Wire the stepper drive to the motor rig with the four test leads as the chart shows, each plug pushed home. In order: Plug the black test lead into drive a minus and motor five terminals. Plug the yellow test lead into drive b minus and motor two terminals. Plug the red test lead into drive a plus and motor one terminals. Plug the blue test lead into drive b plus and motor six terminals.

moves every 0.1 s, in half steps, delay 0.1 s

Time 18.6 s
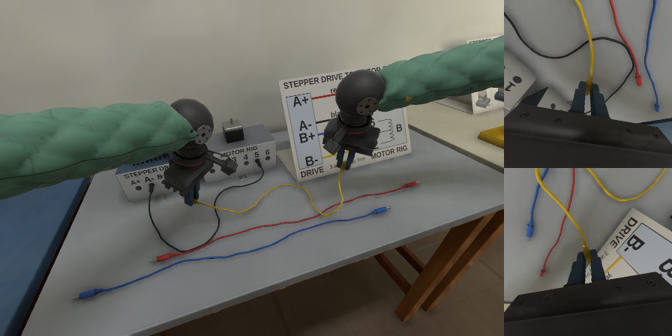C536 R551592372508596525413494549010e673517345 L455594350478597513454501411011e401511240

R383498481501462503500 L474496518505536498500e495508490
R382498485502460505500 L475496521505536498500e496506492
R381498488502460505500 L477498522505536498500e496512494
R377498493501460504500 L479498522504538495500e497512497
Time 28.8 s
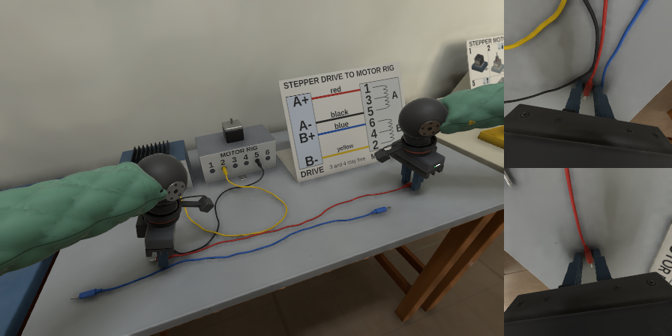C536 R603610371525597508470500595021e708526333 L443611321475597495521500402022e393523220

R503498499499500502478 L503496499500500500478
hold
hold
R501498498
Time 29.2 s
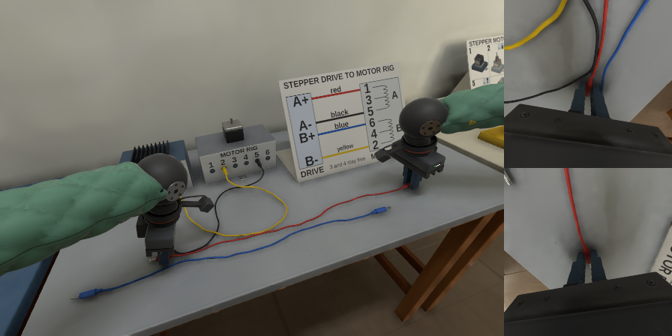C536 R603611371524597508470500595011e708527333 L443611321475597494521500402011e393523220

hold
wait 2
R501466498 L502476501
R494434498500498500500 L499458502500502500500
R466418494500488500500 L494448506500512500500
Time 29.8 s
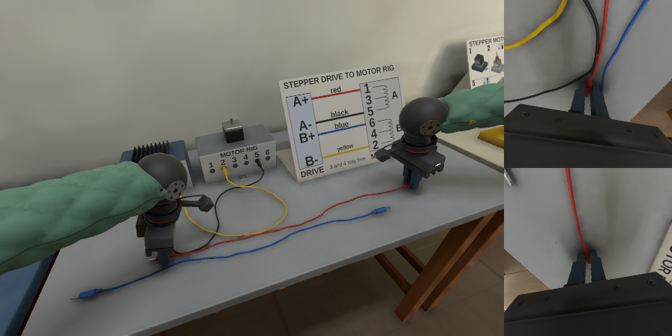C536 R603608371524597508470500595010e709526333 L443609321475597494521500402011e393523220

R431426492500480500500e439464527 L490452509499524502500
R402448490501474498500e412470538 L486460514500530500500
R383470489500468500500e395486543 L484468520500534500500
R378486490500468500500e394498540 L481476523500534500500
